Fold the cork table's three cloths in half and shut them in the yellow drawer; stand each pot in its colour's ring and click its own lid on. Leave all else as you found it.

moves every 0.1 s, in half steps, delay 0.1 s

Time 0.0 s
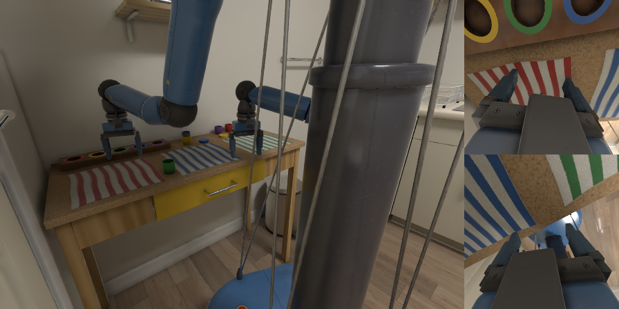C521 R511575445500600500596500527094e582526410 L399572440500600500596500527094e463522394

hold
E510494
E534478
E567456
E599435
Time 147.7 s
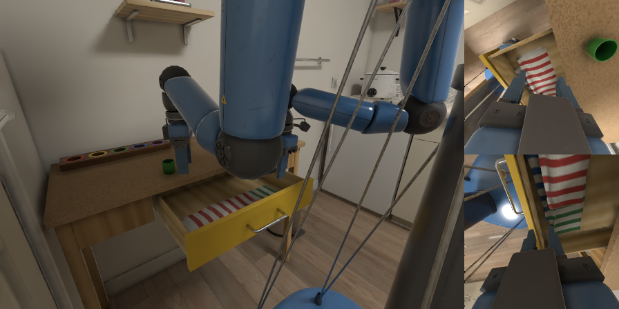C521 R532575401497600503443496582027e609526380 L463563395501600500496500600063e503526328

R531510483 L482492526500532500500
R531512483502500501492 L482494526500532500500
R531512480 L482494526500532500500
R530512482503500502494 L482494526500532500500
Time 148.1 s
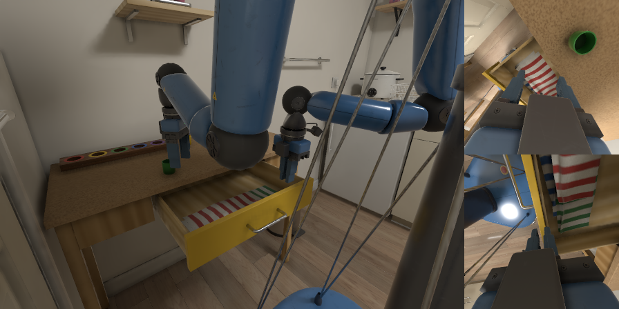C521 R539577397497600504443495582013e618524379 L459562400500600499521501598066e499525335

R527516482505500503500 L482496526500530500500
R524518483505500503495 L482496526500530500500
R517522485503500502500 L481496528502532501500
R512526489503500502500 L482496526500532500503
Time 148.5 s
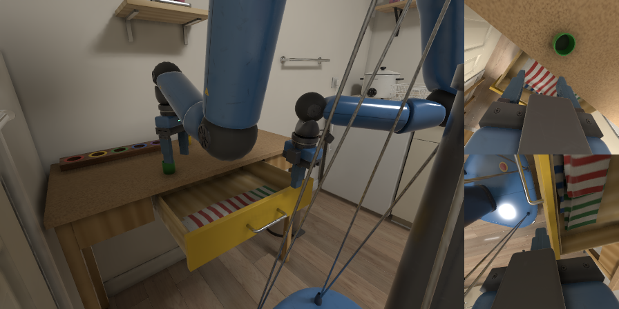C521 R545581393494600508444491582000e627521380 L455561406500600499544501590066e496524341

R506530495 L482496526500532500500
R504534498503498502500 L482496526501532498500
R502536501 L482496526501532498500
R499536502502500501500 L482494526500532500500
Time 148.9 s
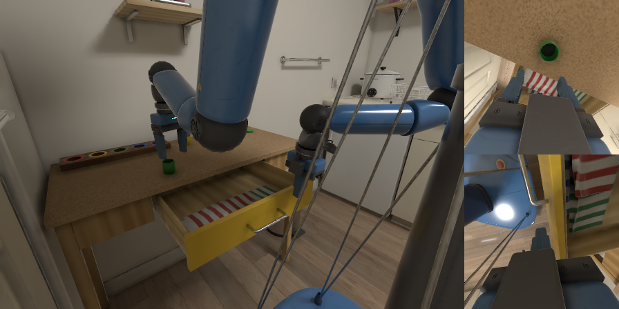C521 R546588392493599510443488581000e629520381 L451560412501600499565500576069e492522346

R496534502502500504500 L483496525500528500500
R499530502 L485498521502524501500
R501524503502500501500 L489496516502520501500
R499516502 L492496512500514500500
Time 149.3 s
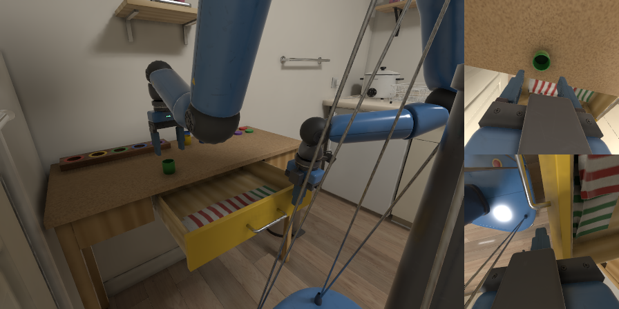C521 R546595392491599511443486581000e629520382 L447559418500600500579500561069e489520352

R500508500 L495498507500508500500
R500502500
hold
hold
R499498502502500501500
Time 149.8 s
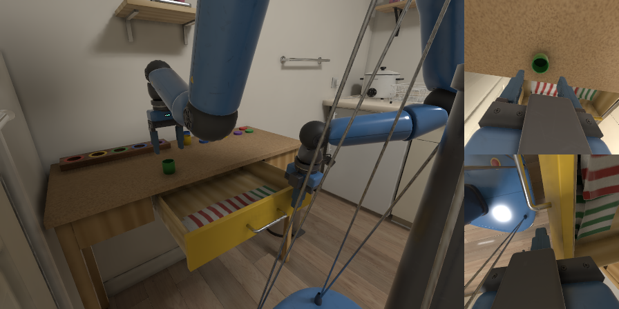C521 R545597392491599512443486581000e628521382 L446559419500600500583500556069e488519353

R495498507503500502500
R493500510504500501500
R493500510504500501500
R493498510503500502500
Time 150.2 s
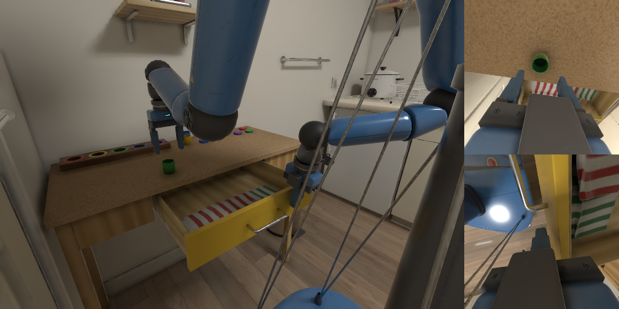C521 R544597394491599514443483581000e628521382 L447559419500600500582500557069e488519353

R493498510503500502500
R493500510503500502500
R493500510503500502500
R493500510503500502500
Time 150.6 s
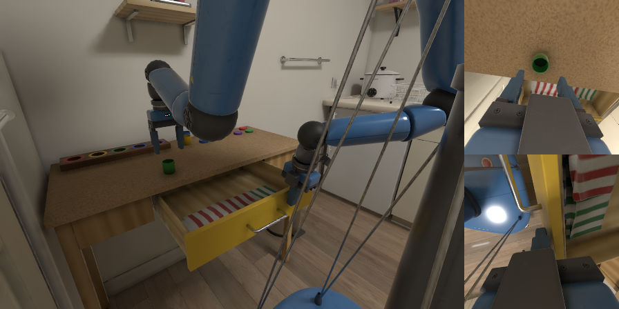C521 R543597396489598516444480580000e627521381 L447559419500600500582500557069e488519353

R492500512505500503500
R490500515
R489498516505500503500
R487498518
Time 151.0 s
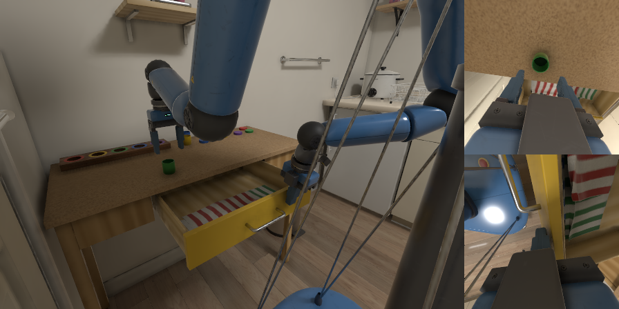C521 R542597397488598518444478580000e627521381 L447559418500600500582500557069e488519353

R489498516505502503500
R490498515505502503500
R490498515505500503500 L500500500
R489498516507500505500
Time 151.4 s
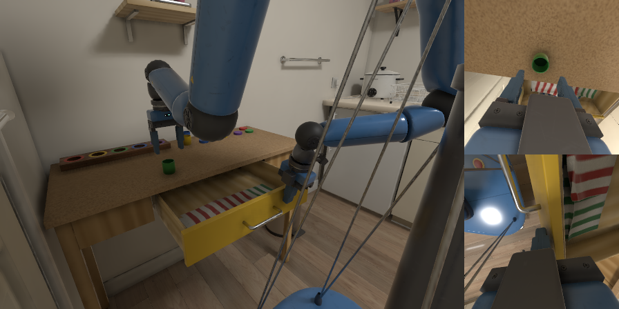C521 R540597400486597520444476579000e626521380 L447559419500600500582500557069e488519353

R489498516
R489498516505502503500
R489498516505502503500
R490498515505502503500
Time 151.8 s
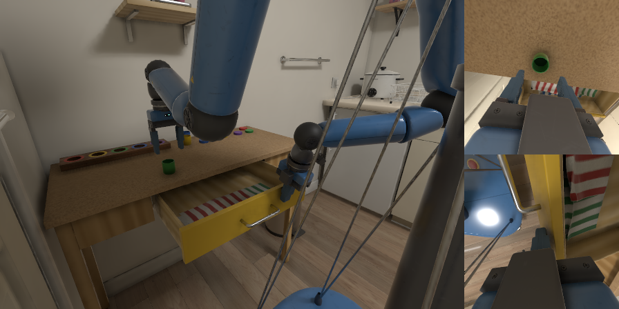C521 R539597402484596522444473579000e625522380 L447559419500600500582500557069e488519353

R490498515507502505500
R489498516
R489498516505500503500
R489498516505500503500
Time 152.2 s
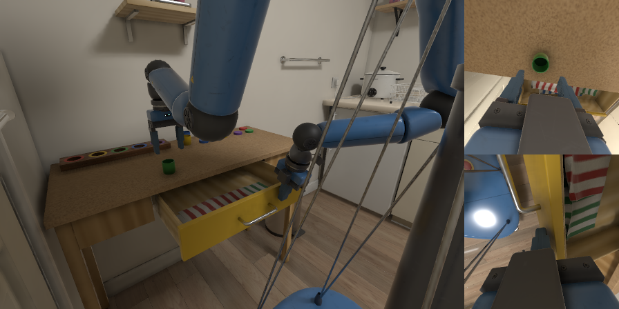C521 R537597404483595525445470578000e624522379 L447559419500600500582500557069e488519353

R489496516505502503500
R489496516507502505500
R489496516
R489496516505500503500
